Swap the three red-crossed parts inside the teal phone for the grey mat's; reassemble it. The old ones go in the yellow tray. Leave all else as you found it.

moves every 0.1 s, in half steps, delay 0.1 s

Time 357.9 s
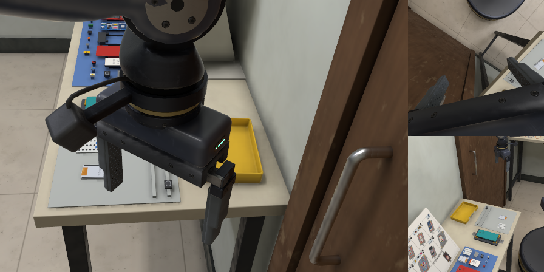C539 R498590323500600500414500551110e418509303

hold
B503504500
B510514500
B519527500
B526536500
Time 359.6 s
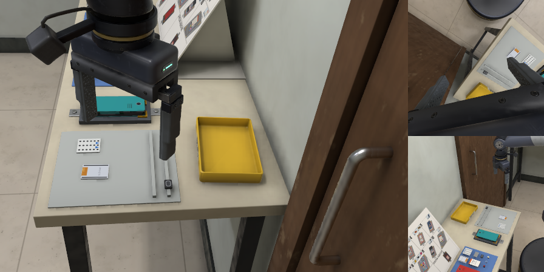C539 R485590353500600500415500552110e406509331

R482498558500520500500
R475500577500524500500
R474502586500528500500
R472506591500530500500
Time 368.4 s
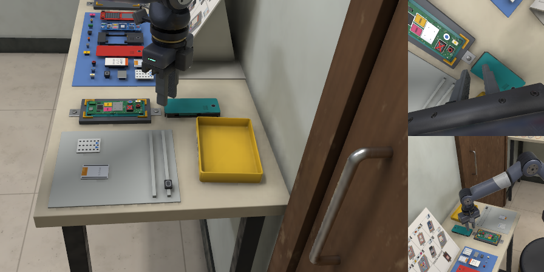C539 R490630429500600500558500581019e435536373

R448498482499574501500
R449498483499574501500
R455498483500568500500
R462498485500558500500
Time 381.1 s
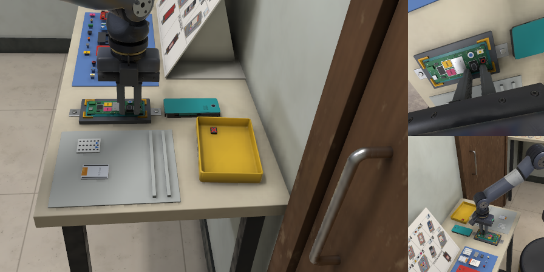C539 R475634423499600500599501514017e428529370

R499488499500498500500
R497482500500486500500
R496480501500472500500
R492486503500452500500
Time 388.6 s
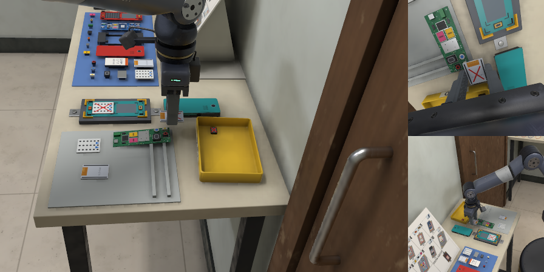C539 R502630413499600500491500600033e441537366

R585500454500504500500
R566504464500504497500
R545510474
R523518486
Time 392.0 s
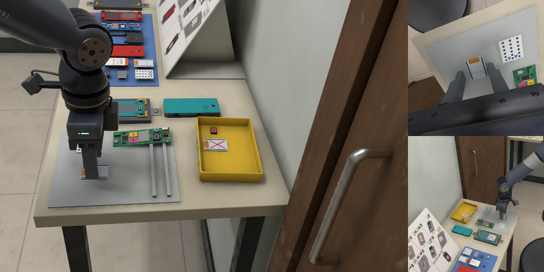C539 R466634382500600500490500600042e417515347

hold
hold
R500500500
hold
R500500500
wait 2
R500508500
R501516501
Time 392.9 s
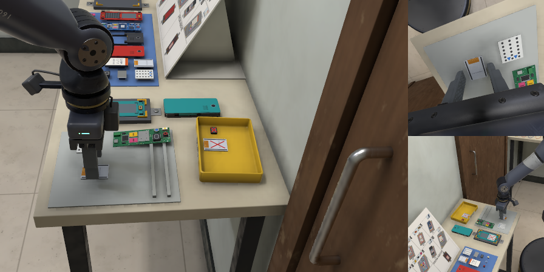C539 R466634382500600500490500600042e417515347

R501516501
R501512499499500499500
R500508497
R500504500
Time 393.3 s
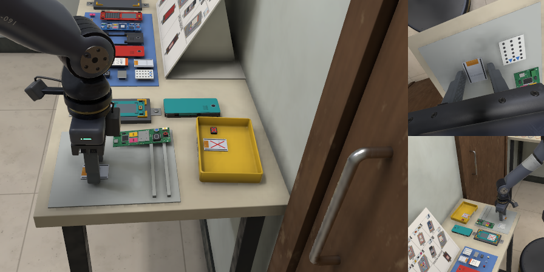C539 R466637383500600500490500600042e419516349

R500502500500500500487
hold
hold
hold
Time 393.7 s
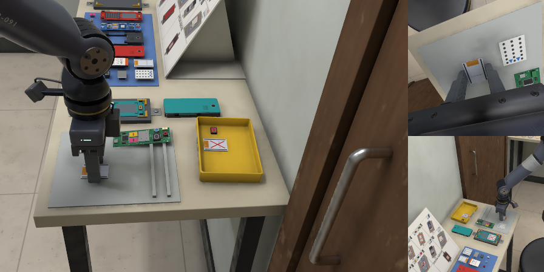C539 R466637383500600500490500599034e419516349

hold
R500502497500500500494
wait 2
R499498499
R500492503
R504480521
R509472542
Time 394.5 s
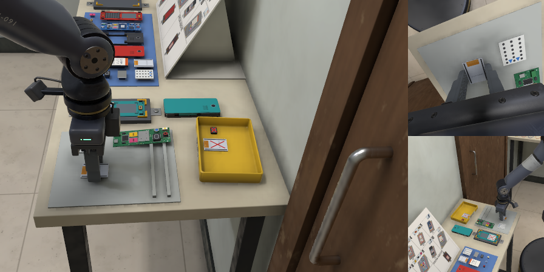C539 R466637383500600500490500599033e419516349

R512474568500498500500
R516484586
R519492597500498500500
R519496600501498501500
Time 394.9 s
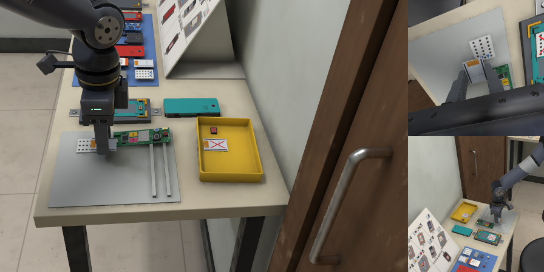C539 R469632400500600499489501599033e421520358

R519498600501496501500
R518500593
R515504576501498499500
R510506558
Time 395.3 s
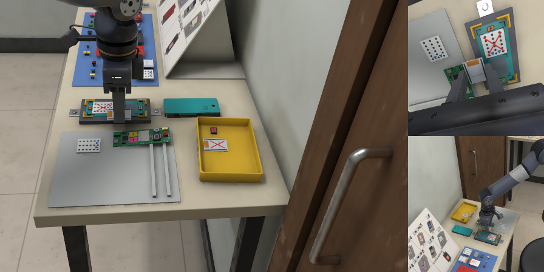C539 R472632419499600499487501599033e424526367

R506508534
R503508511
R500506500
hold
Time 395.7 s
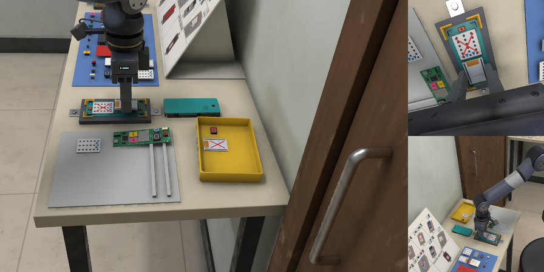C539 R473634428500600500487500599033e426530372

hold
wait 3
R500496497
hold
R500498497
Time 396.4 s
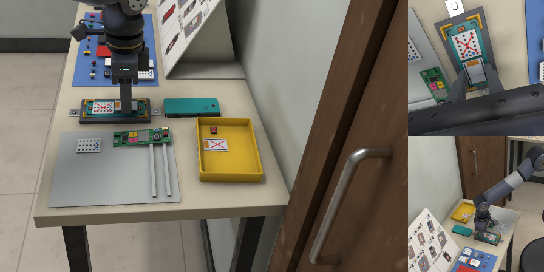C539 R473634428500600500487500599033e426530372

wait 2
R500502497501500501500
R499506499
R499506499
R499504499
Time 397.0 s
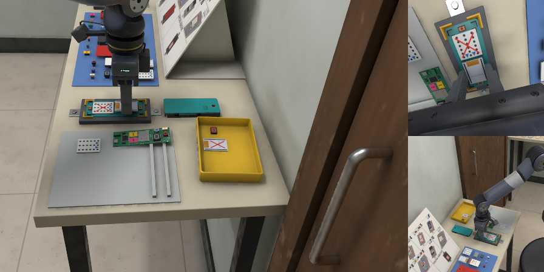C539 R473635428499600500487500599033e427531372

R500502497
R500502497500500500512
hold
hold
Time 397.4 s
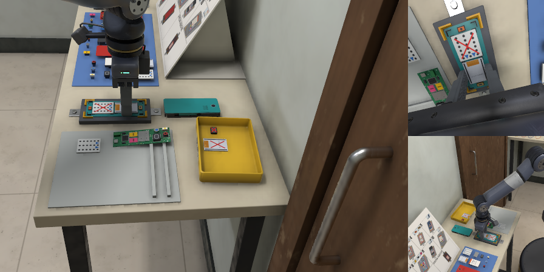C539 R473635428499600500486499599039e427531373

hold
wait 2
R499496499
R499490499
R493480499
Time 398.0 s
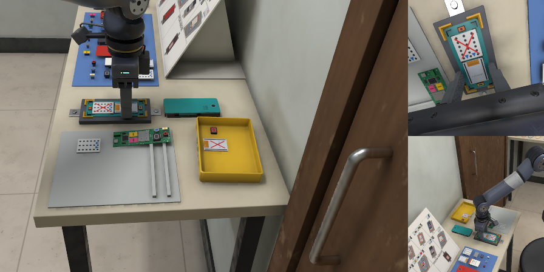C539 R473635427499600500487500599045e427531372

R483476497
R463484495
R449496495
R455508495
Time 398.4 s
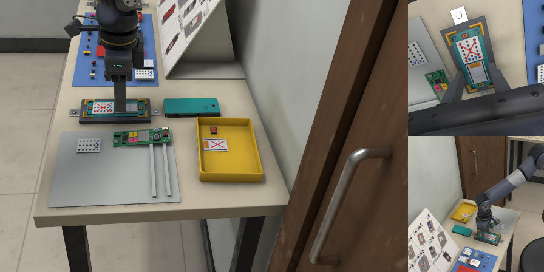C539 R467631427499600500487500599045e422527370

R466516495
R483516497
R494512497
R500508497
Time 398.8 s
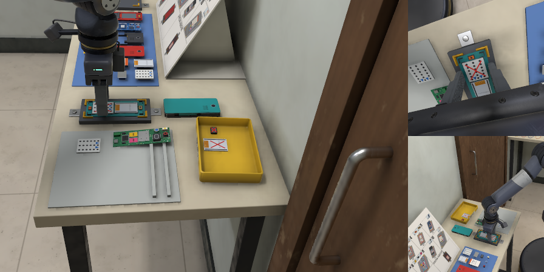C539 R461634426499600500487500599045e420526370

hold
hold
R500500500500500500487
hold
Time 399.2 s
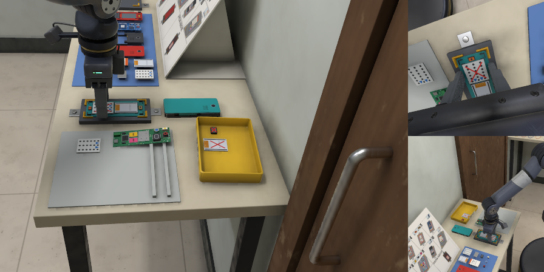C539 R461635426499600500487500599045e421526371

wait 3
R500500497500500500495
hold
hold
R500496497
R503490497
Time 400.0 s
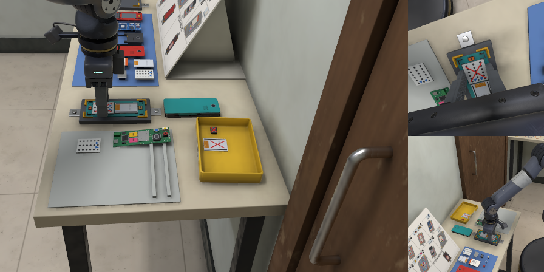C539 R461635426499600500486500599037e421526371

R511480491
R527474481
R551478466500502500500
R573488454500504500500
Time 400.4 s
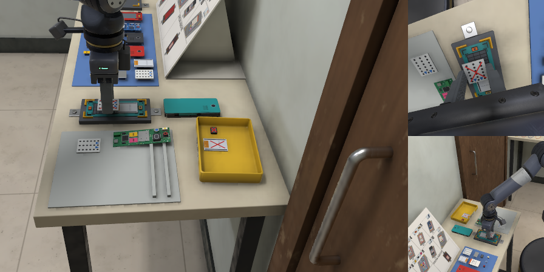C539 R466631423499600500487500599037e421525369

R585496446
R587498443499504499500
R589498441
R589498441500504500500
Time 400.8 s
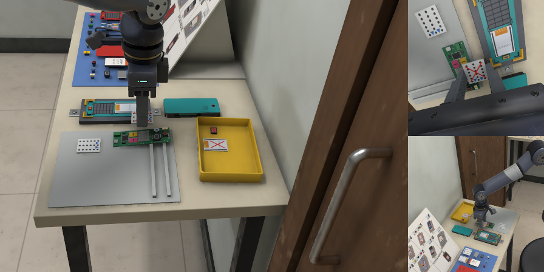C539 R488630411499600500490500599037e432529364

R589500444
R590500443500504497500
R586498444500504497500
R580498447
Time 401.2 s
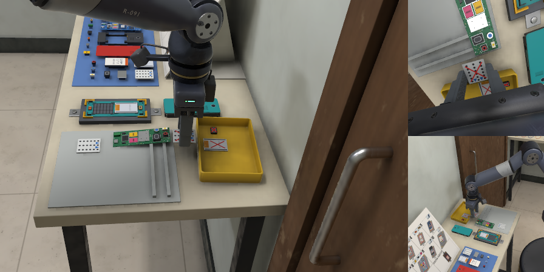C539 R508630399499600500493500600037e443534359

R565504457500502500500
R544510470
R523520486499502499500
R507526496
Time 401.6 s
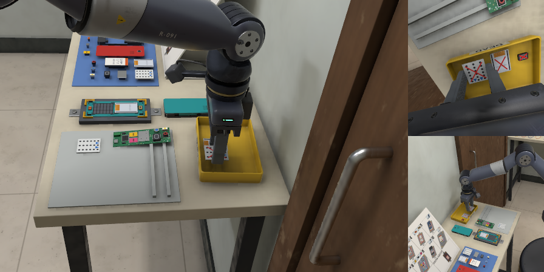C539 R518632393499600500494500600037e449539357

R500522500
R499514499
R499506499
R497502500501500499510
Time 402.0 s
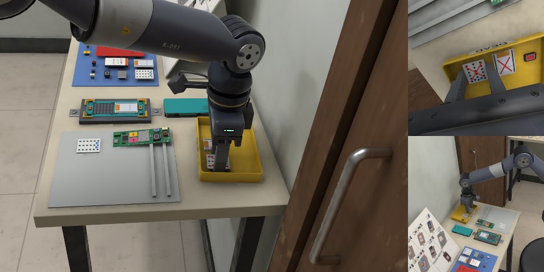C539 R519637393499600500494500600037e451542358

R497500500500500500505
R499498499500500500500
R499498499
hold
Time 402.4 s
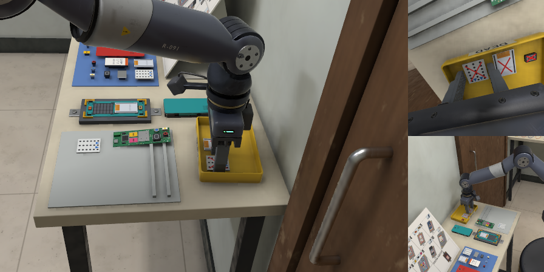C539 R519637393500600500494500600042e451542358

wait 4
R497498500
hold
hold
hold
R499494499
R499490499
R497480500
